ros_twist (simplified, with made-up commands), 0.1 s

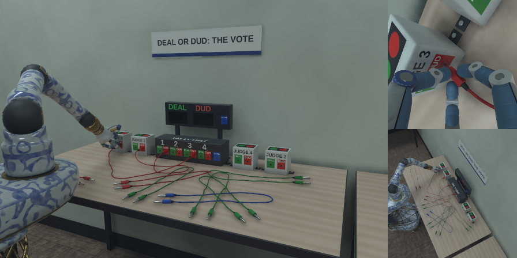R 719 214 49, 72 -5 -69, -69 0 -72, 13, tips 0 -10 142, 15 8 144, -15 8 144. Base. Camera -569 -875 489, 88 43 -21, 44 -90 -2

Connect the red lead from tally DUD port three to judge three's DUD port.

twist: {linear: {x: -0.025, y: -0.001, z: -0.014}, angular: {x: 0.00, y: -0.31, z: 0.00}}
gripper: {position: 0.013}
thumb: {thumb_x: 0.000, thumb_y: 0.000, thumb_z: 0.000}
index: {index_x: 0.000, index_y: 0.000, index_z: 0.000}
middle: {middle_x: 0.012, middle_y: -0.013, middle_z: 0.000}
cmd_vel: {linear: {x: 0.000, y: 0.000}, angular: {z: 0.00}}
